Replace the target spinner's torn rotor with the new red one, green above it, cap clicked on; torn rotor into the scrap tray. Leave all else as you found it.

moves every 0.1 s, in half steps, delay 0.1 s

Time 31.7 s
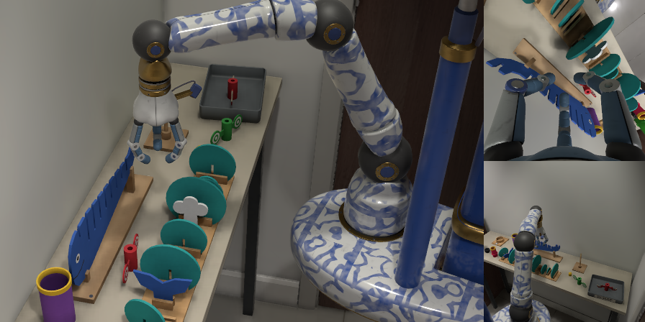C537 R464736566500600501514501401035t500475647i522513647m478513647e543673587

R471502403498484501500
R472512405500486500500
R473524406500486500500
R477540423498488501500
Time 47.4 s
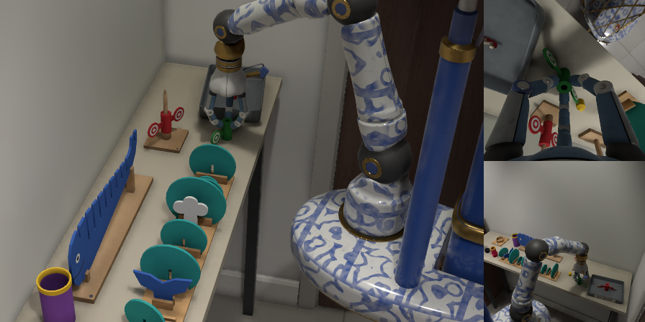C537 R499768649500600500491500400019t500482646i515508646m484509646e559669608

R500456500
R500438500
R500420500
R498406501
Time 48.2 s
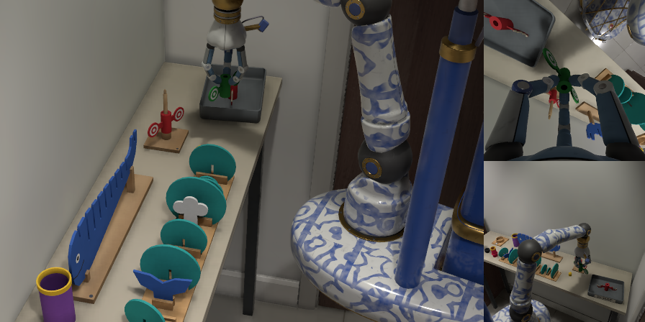C537 R495733649500600500491500400019t500482646i515508646m484509646e563667604

R418458492
R404480489500502500500
R400496487
R406504488
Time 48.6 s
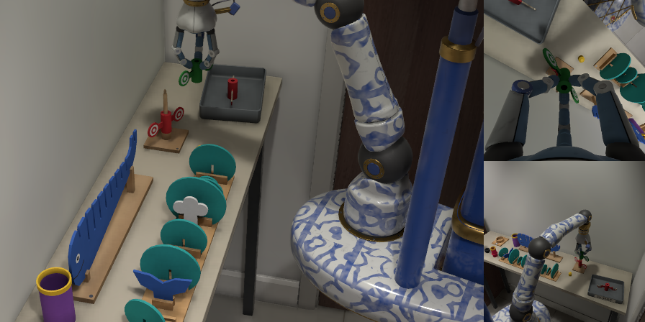C537 R476727646500600500491500400019t500482646i515508646m484509646e548674610

R424510490
R445514492
R470510496
R489504498
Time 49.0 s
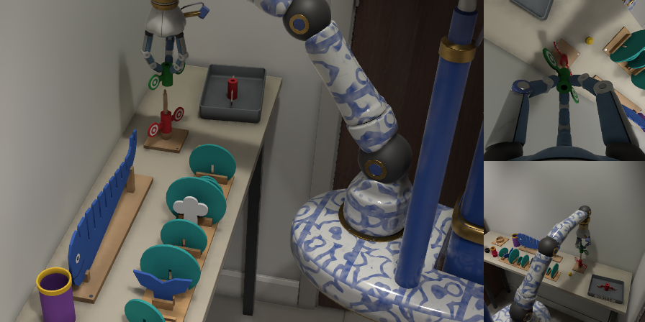C537 R464729645500600500491500400019t500482646i515508646m484509646e537681613

hold
hold
R501500502500502500500
hold
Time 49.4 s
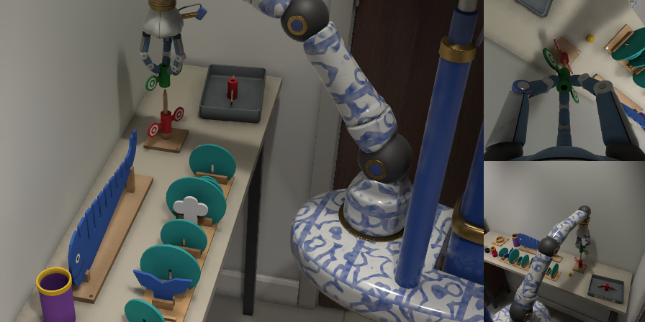C537 R463729645500600500490500400019t500482646i515508646m484509646e537681613

R500500500
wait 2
R500510500
R500520497
R500520497
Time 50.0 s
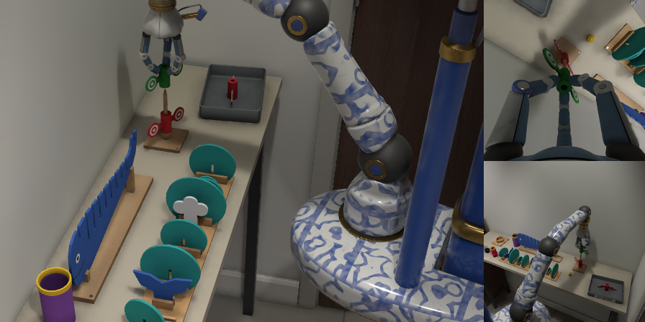C537 R463731645500600500490500401019t500482646i515508646m484509646e537681613

R500518500
R501518502
R500518500
hold
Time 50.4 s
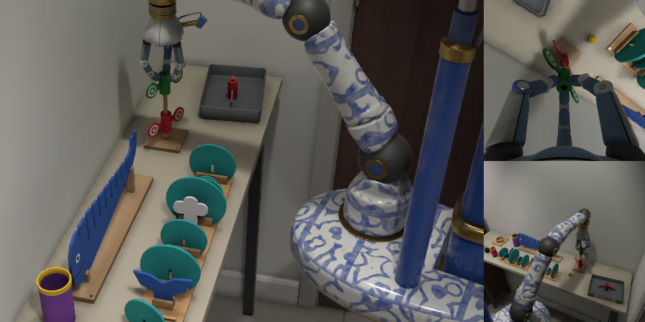C537 R463735645500600500490500401019t500482646i515508646m484509646e537680613

R500502500
hold
hold
R500510500
R500522500
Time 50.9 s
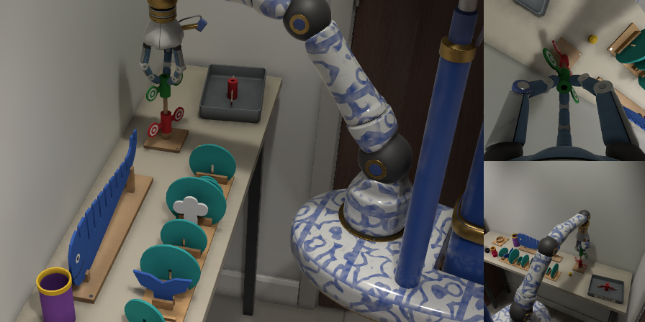C537 R463736645500600500490500401019t500482646i515508646m484509646e538680613

R500536500
R500542500
R500536500
R500526500
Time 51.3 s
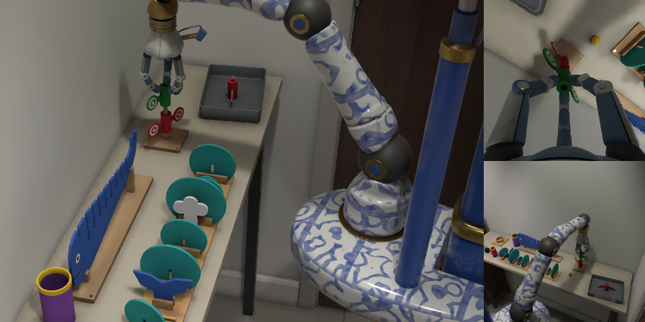C537 R463744645500600500490500401019t500482646i515508646m484509646e538680613

R500518500
R502514499
R502508499
R500502500
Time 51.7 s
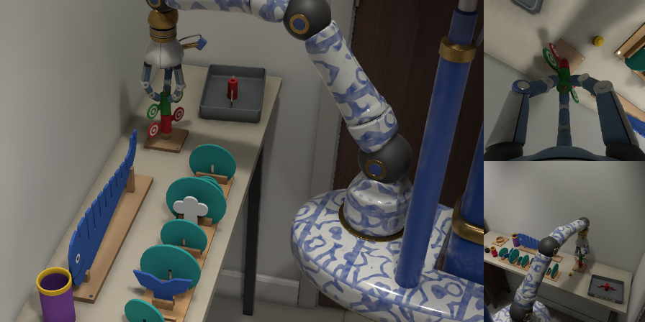C537 R463748645500600500490500401019t500482646i515508646m484509646e538680613

hold
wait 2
Rt500506497i493495496m508496496
Rt500501500i499500500m501500500
Rt500499500i501500500m499500500
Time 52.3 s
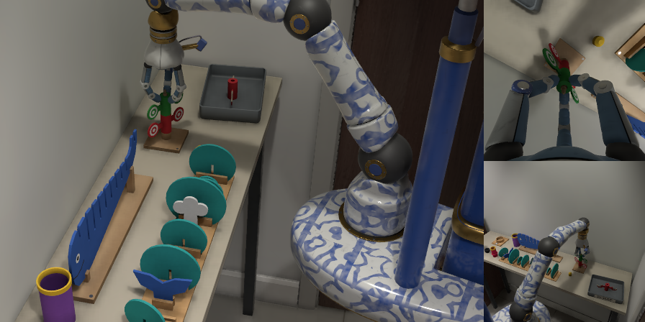C537 R463748645500600500490500401020t500482646i516508646m484509646e538680613

Rt500498500i501501500m499501500
Rt500498500i502501500m498501500
Rt500497500m498501500
Rt500495500i506503500m495503500
Ri505503500m496502500
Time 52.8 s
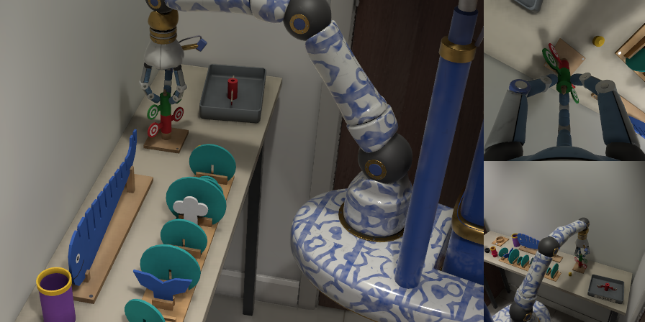C537 R463748645500600500490500401027t500478646i518510647m481511646e538680613

Rt500497500m497502500
hold
R500492500t500499500
R500478500
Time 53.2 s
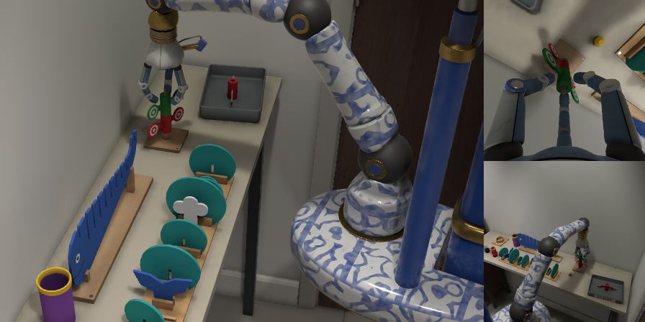C537 R463748645500600500490500401035t500475646i522512647m478513646e538680613

R500462500
R502450499
R510450493
R529460482
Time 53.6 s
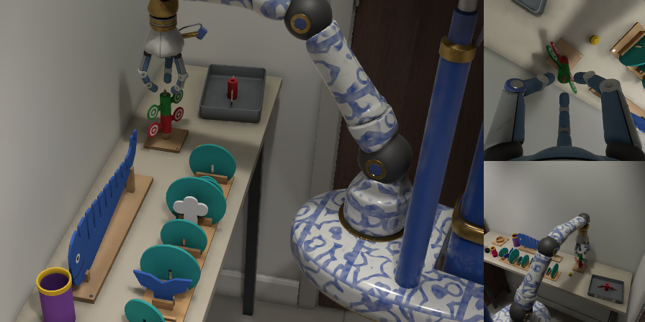C537 R464738644500600500490500401035t500474646i522512647m478513646e539679613

R549476468
R565488457
R568508454
R560532460
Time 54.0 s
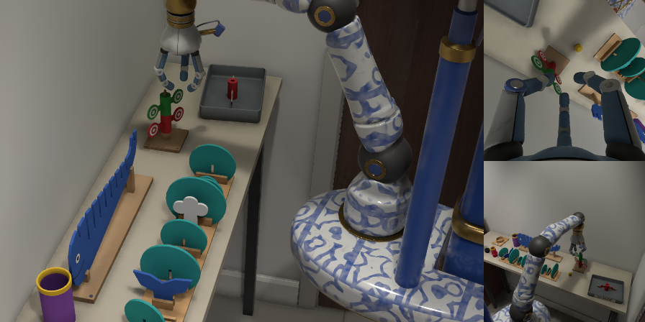C537 R477736635500600501490501401035t500474646i522512647m478513646e552670605

R544558472
R527580483
R513588491
R505584497
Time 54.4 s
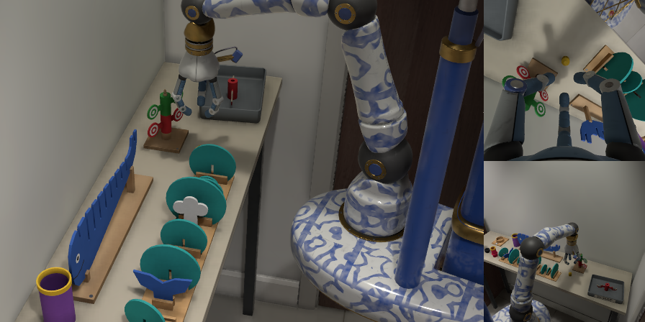C537 R484752631500600500490500401035t500474646i522512647m478513646e557668603

R502568499
R500548500
R500528500
hold
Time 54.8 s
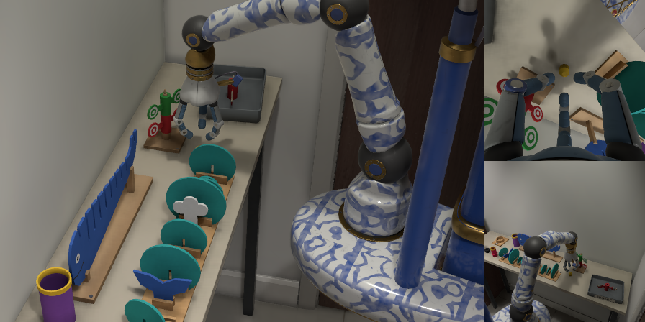C537 R484764631500600500490500401035t500474646i522512647m478513646e554670604

hold
hold
R500500500
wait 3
R503512500
R504528502
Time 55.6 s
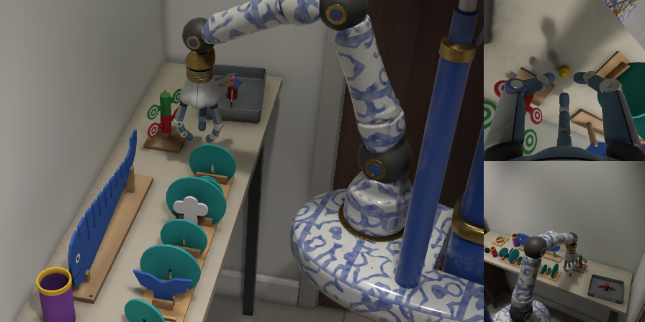C537 R484765631500600500490500401035t500474646i522512647m478513646e553670605

R502538503
R503544500
R502536499
R500524500
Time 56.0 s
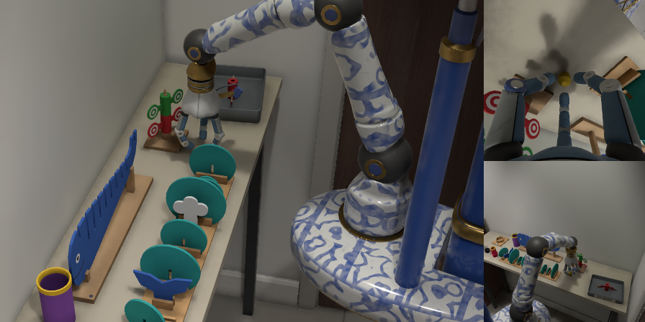C537 R485773631500600500490500401035t500474646i522512647m478513646e550671606

R500510500
R500502500
hold
hold
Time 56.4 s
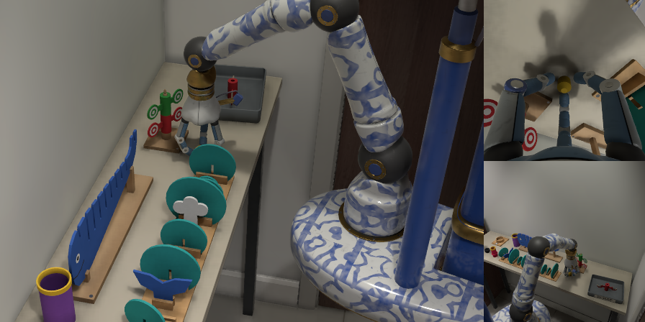C537 R484776631500600500490500401035t500474646i522512647m478513646e550672607

hold
Rt500504500i495498500m504498500
hold
Rt500504500i495498500
Rt500504500i495497500m504498500
Rt500504500i495497500m504498500
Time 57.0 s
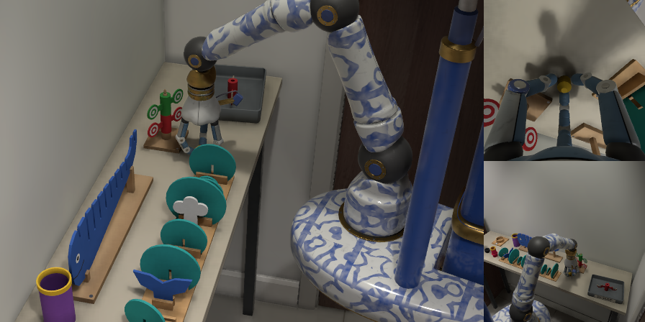C537 R484776631500600500490500401025t500479646i517510647m482511646e550672607

Rt500504500i495497500m504498500
Rt500504500i495497500m504498500
Rt500504498i493496496m506497497
Rt500514493i481489488m518490489
Rt500522486i471483477m528484479
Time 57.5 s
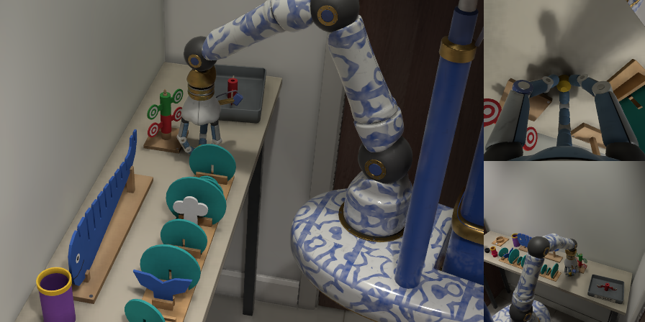C537 R484775631500600500490500401019t500482647i514508647m484509647e550672607

R500492500t500525485i469482475m530482476
R500480500t500524486i470483476m530483478
R500464500
R500448500
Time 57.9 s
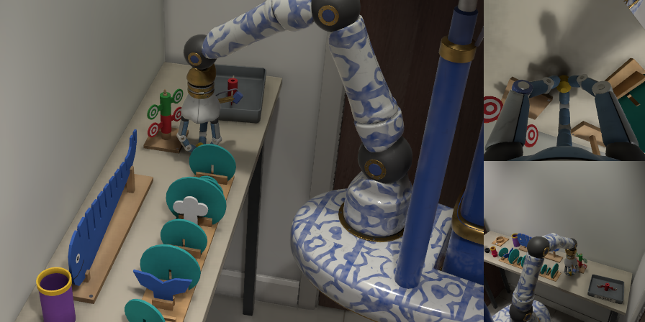C537 R484772631500600500490500401016t500484645i513508646m485509646e552671606

R500432500
R500418500
R498412501
R495408503
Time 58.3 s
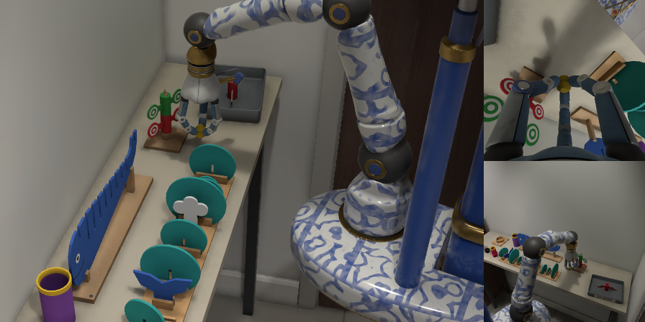C537 R484756631500600500490500401016t500484645i513508646m485509646e557668603

R487412509
R476422517
R460442526
R443466538
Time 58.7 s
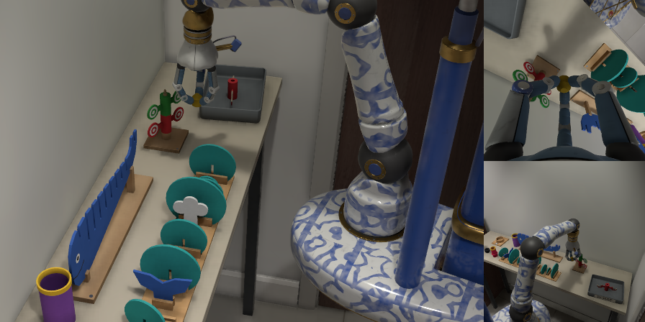C537 R480738634500600500490500401016t500484645i513508646m485509646e554670605

R435486543
R434502542e430542530
R447510533m529482477
R465512523
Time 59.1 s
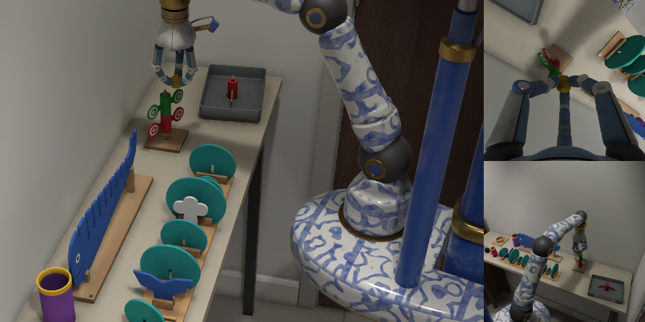C537 R467735642501600500490500401016t500484645i513508646m485509646e540678611

R482510515
R492506506
hold
hold
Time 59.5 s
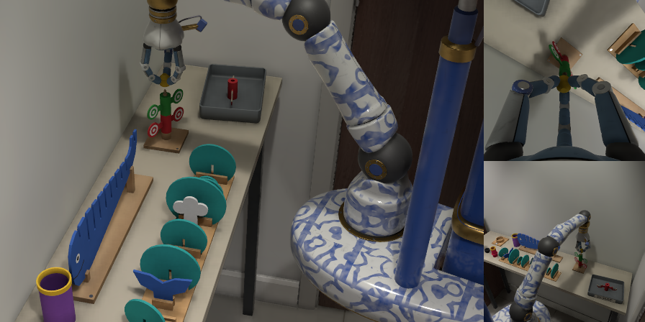C537 R463736645500600500490500401016t500484645i513508646m485509646e537680613

hold
hold
R500510497
R499518496
R499518498
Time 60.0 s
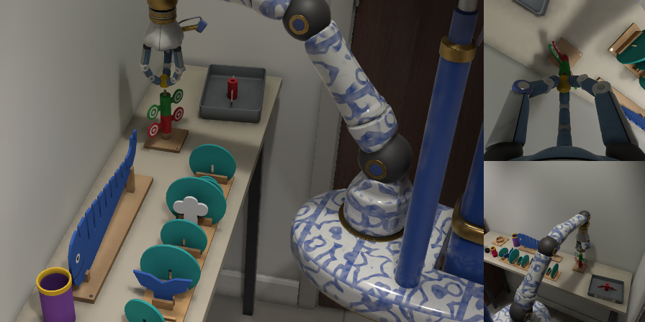C537 R463738645500600500490500401016t500484645i513508646m485509646e537680613

R500518500
R500516500
R500514500
R500508500
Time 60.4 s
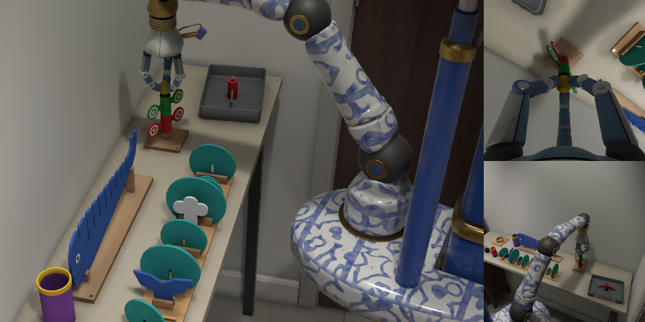C537 R463741644500600500490500401016t500484645i513508646m485509645e538680613

hold
hold
R499508498
R499510498
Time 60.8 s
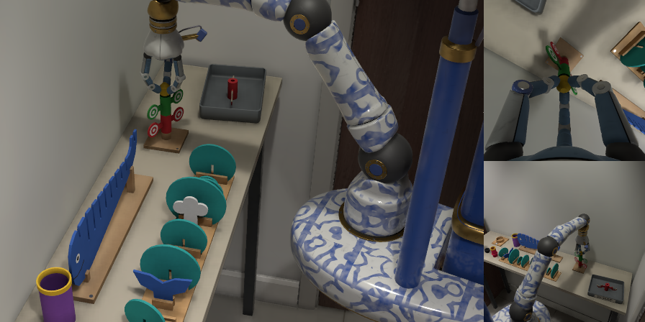C537 R463742644500600500490500401016t500483645i513507646m485508645e538680613

R497514500
R497516500
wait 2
R499510498
R497506500
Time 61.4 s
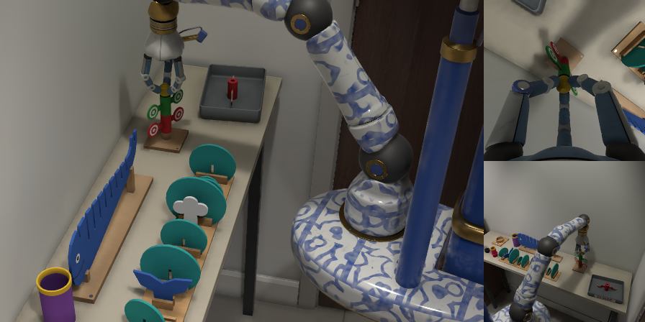C537 R463743644500600501490501401016t500483645i513507646m485508645e538680613

R497500500
R499496498
hold
hold
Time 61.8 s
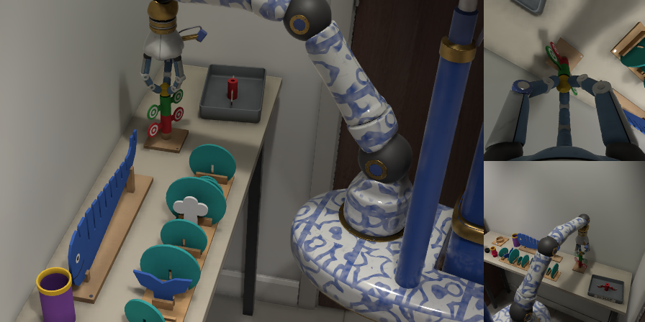C537 R463742644500600500490500401016t500483645i513507646m485508645e538680613

Rt500513494i484491490m516491491
Rt500501500i499500500m501500500
Rt500499500i501500500m499500500
Rt500499500i501501500m499501500
Rt500499499i501501499m499501499
Rt500498499i501501499m498501499
Rt500491499i510506499m493504500
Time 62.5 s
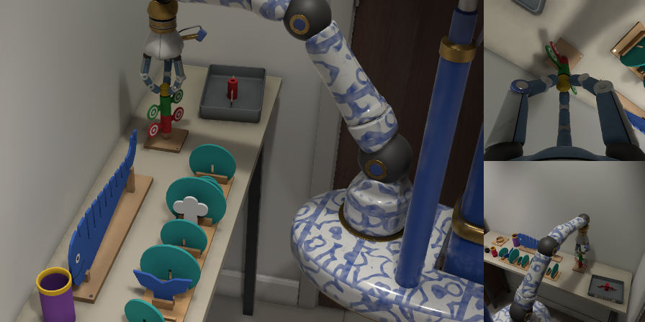C537 R463742644500600500490500401022t500480646i515509646m483510645e538680613

Rt500483500i514508500m487507501
Rt500486501i513508501
Rt500493501
hold
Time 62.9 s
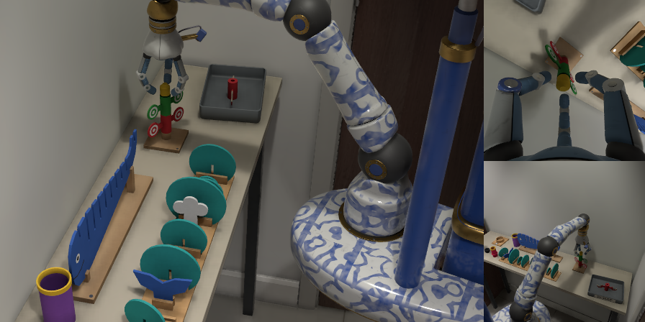C537 R463742644500600500490500401050t500465646i528516646m472516646e538680613

hold
R501492502m499501500
R501480502
R500462500
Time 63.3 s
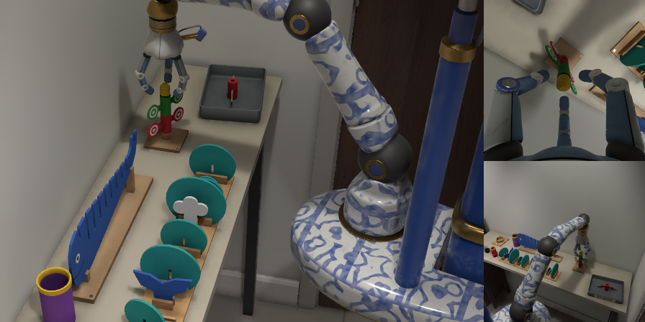C537 R463741644500600500490500401053t500465647i530517646m470517646e538680613

R502442499
R517432496
R534434493
R552448490
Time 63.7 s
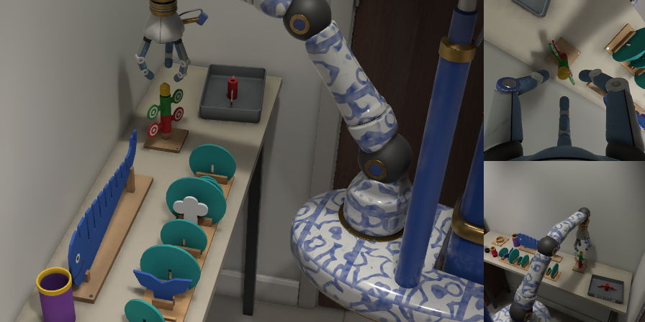C537 R466728644500600500490500401054t500465647i530517646m470518646e540678612

R562466488
R558478488
R543488492
R525494494
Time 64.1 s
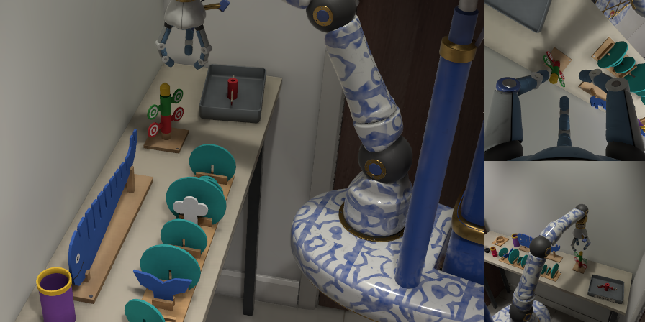C537 R478721641500600500490500401054t500465647i530517647m470518646e551671607

R510498497
hold
hold
hold
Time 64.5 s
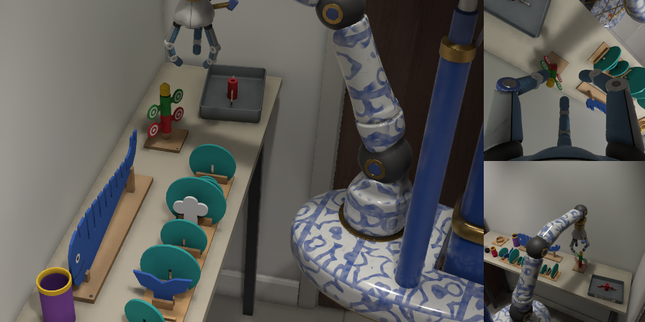C537 R480721641500600500490500401054t500465647i530517646m470518646e552671606

hold
hold
hold
hold
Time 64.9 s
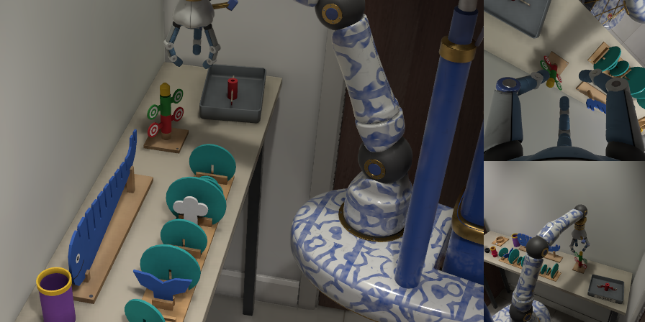C537 R480721641500600500490500401054t500465647i530517646m470518646e552671607

hold
hold
hold
hold
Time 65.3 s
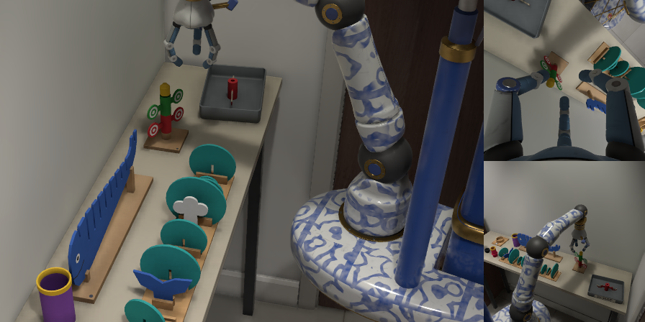C537 R480721641500600500490500401054t500465647i530517646m470518646e552671607

done
